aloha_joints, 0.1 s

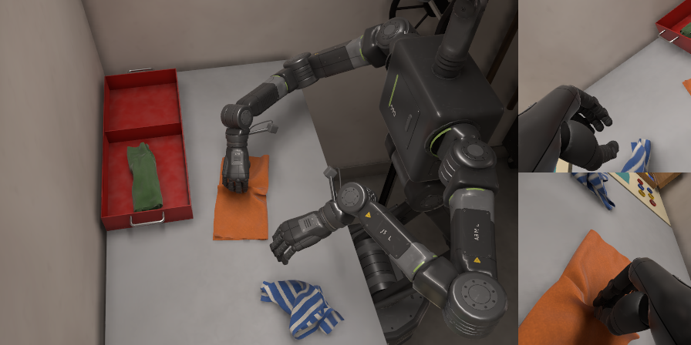R joints 48 28 -54 85 76 -67 -40, 475 -55 32, 0 3 -100, 18 98 3, 0, tips 15 39 124, 21 49 125, 5 47 125, -12 47 122, -28 49 109. L joints 92 72 -98 140 36 -74 82, 408 254 193, 21 1 -98, -97 -9 -21, 21, tips 15 -28 124, 21 -64 125, 4 -65 125, -12 -65 122, -28 -67 109. Torso joints 358. Base. Camera 572 825 1234, -10 -61 -79, -99 16 0
[1.599, 1.255, -1.710, 2.440, 0.634, -1.291, 1.439, 0.22, 0.015, -0.028, 0.124, 0.021, -0.064, 0.125, 0.004, -0.065, 0.125, -0.012, -0.065, 0.122, -0.028, -0.067, 0.109, 0.838, 0.483, -0.943, 1.490, 1.331, -1.171, -0.701, 0.00, 0.015, 0.039, 0.124, 0.021, 0.049, 0.125, 0.005, 0.047, 0.125, -0.012, 0.047, 0.122, -0.028, 0.049, 0.109, 0.358, 0.000, 0.000, 0.000]

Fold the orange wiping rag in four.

[1.599, 1.255, -1.710, 2.440, 0.634, -1.292, 1.439, 0.22, 0.015, -0.028, 0.124, 0.021, -0.064, 0.125, 0.004, -0.065, 0.125, -0.012, -0.065, 0.122, -0.028, -0.068, 0.110, 0.854, 0.490, -0.936, 1.512, 1.337, -1.191, -0.678, 0.00, 0.021, 0.077, 0.102, 0.018, 0.027, 0.113, 0.005, 0.035, 0.119, -0.012, 0.048, 0.122, -0.028, 0.050, 0.109, 0.358, 0.000, 0.000, 0.000]
